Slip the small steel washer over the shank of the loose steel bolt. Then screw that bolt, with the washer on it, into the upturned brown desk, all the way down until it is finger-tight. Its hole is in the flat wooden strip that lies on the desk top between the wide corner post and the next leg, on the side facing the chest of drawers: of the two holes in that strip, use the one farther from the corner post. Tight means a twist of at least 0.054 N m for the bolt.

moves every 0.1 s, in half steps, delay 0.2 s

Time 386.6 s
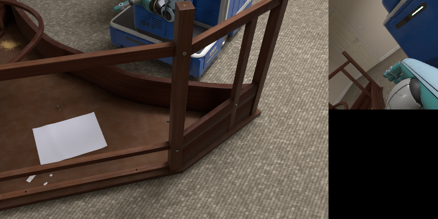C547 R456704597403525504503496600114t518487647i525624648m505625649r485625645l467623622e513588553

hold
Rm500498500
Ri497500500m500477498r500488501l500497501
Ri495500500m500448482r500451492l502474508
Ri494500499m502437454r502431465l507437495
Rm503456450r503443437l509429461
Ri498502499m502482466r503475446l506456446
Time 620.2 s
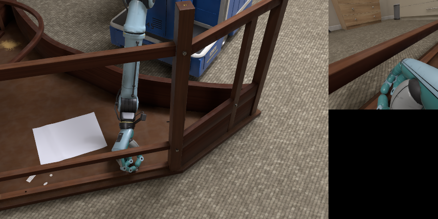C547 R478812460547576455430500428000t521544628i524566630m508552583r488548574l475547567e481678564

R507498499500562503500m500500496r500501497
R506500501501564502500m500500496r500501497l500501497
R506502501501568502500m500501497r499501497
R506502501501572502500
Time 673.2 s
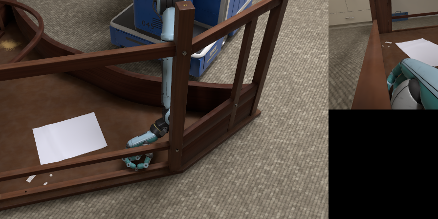C547 R478813460493578438401500511000t520542628i522565629m508552576r489549568l474548562e509680555

R494500499500430500500t500497500i499503500
R496500501499434498500t500497500
R496500501499438498500t500499500i500502500m500500501r500500501l501500501
R496500501499440498500t501501500i500502500m500500506r500499502l501499504
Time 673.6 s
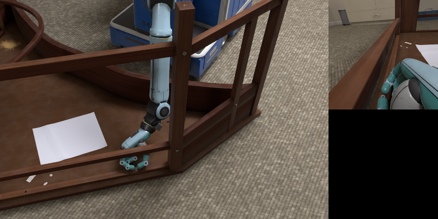C547 R478813459515578440403500475003t520539628i522568629m508552576r489549569l474548562e501676557

R496500498499442498500t501502500m500500507r499501505
R494500499500444500500m500500507r499500505e442512523
R494500499500444500500m500500506l500500502e440504502
R494500499500446500500m500500503r500500502l500500502
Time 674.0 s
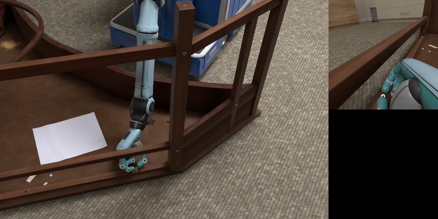C547 R478813459535578448417500444003t520540628i522570629m508551582r488549572l474547566e491677564

R497500500500446497500m500500503r500500502l500500502
R499500498500450497500m500501502r500500502l500500502
R497498500500466497500r500500502l501500502
R498500501r500500502l501500502
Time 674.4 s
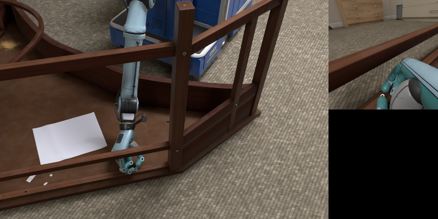C547 R478813459548578461438499421003t521540628i522571629m508551587r488549576l474547568e481678564

hold
Rr500499501
hold
Rt500501500
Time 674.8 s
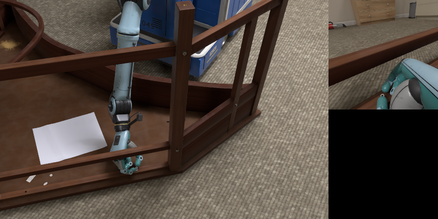C547 R478813460553578467447500415003t521540628i522571629m508552588r488548578l475547570e476679562

Rt500504500i500496500
Rt500505500
Rt500505500i500495500
Rt500499500i501495501
R500498500500502500500i501495500
Rt500503498i500498498
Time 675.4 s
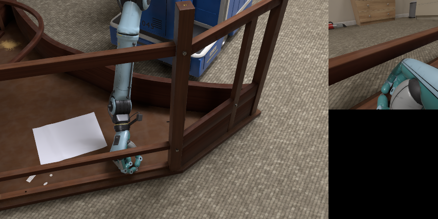C547 R478813460553578467447500415000t521544628i522567630m508552588r488548578l475547570e476679562

R501500502500516500500t501508497i501496496m500500497r500501497l500500498
R502500503500534500500t502511495i502492494m500500496r500500496l501500497
R502500503500548500500t501511494i502491494
R505500503500554500500t501512494i501490494m500500496r500500497l501501497
